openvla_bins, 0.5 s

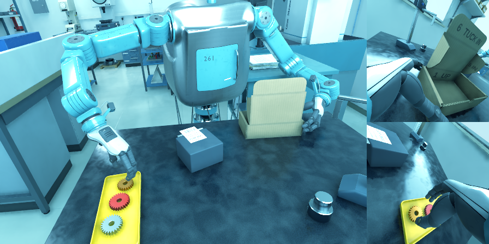R -173 136 631, 7 87 49, 76 26 -59, 57, tips 15 11 124, 21 83 125, 4 82 126. L 429 -13 856, -88 42 23, 0 -48 88, 96, tips 15 30 113, 21 -122 113, 4 -123 114. Base. Camera 477, -8 -87 -48

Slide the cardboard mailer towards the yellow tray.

128 128 128 128 128 128 150 128 128 128 128 128 128 128 128 128 127 129 128 128 128 128 255 128 127 127 128 129 129 128 130 130 128 128 128
